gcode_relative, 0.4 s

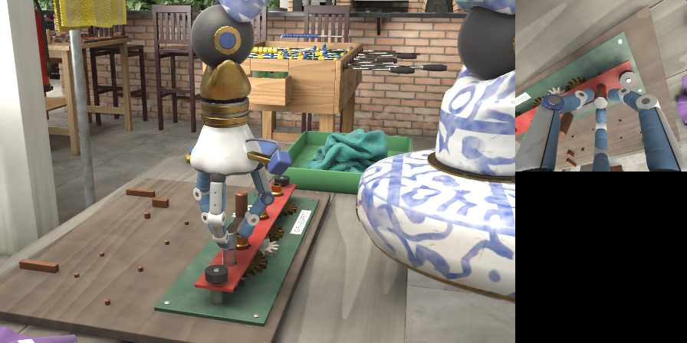R 388 146 104, 0 -4 -100, 84 54 -2, 26, tips 0 -21 146, 18 10 146, -19 11 146. Base. Camera 170 784 397, 26 -92 -30, -96 -27 0

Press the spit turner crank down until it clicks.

G91 G1 X0.9 Y-0.5 Z14.0 A2.1 B-0.2 C0.0 S27.3
M100 (middle) -1.1 0.1 1.0
